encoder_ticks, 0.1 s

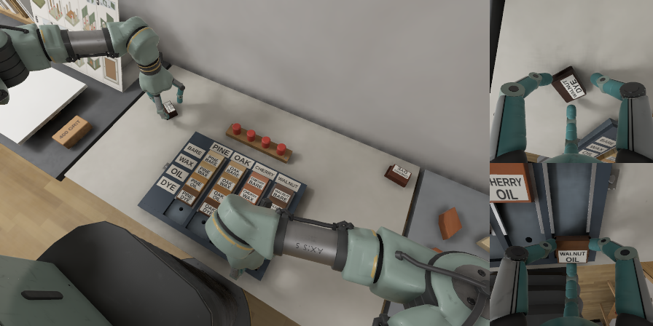R joints 86 26 -103 135 -135 105 11, 318 -101 45, 0 -8 -100, -41 -91 8, 45, tips 0 -33 147, 31 19 147, -20 12 144. L joints 87 52 -101 81 -117 91 -20, 543 381 31, 0 0 -100, 93 -38 0, 67, tips 0 42 147, 36 -21 147, -36 -21 146. Torso joints 390. Base. Camera 253 -149 655, 37 28 -88, 58 -81 -2
3028,2344,882,3585,515,3248,2173,45,0,-33,147,31,19,147,-20,12,144,3036,2639,902,2971,717,3087,1821,67,0,42,147,36,-21,147,-36,-21,146,390,0,0,2048

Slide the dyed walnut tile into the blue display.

3023,2338,879,3582,509,3247,2178,30,0,-20,143,17,4,141,-17,10,143,3023,2638,904,2967,716,3073,1826,67,0,42,147,37,-21,147,-36,-20,146,390,0,0,2048
